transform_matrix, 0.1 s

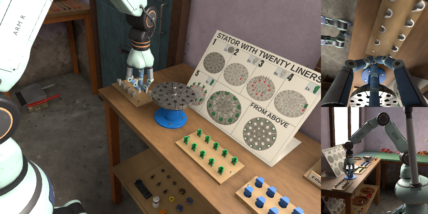R 436 139 83, 1 0 -100, 99 -13 1, 7, tips 0 -11 146, 11 6 146, -11 5 146. Base. Camera 16 -510 568, 50 62 -60, 81 -59 7
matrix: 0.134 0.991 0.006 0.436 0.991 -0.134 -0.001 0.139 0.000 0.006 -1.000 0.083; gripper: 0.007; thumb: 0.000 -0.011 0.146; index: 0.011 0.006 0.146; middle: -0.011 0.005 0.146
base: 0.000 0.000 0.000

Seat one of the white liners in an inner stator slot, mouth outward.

matrix: 0.513 0.858 0.005 0.440 0.858 -0.513 -0.003 0.135 -0.001 0.006 -1.000 0.119; gripper: 0.000; thumb: 0.000 -0.009 0.146; index: 0.007 0.004 0.145; middle: -0.007 0.004 0.145
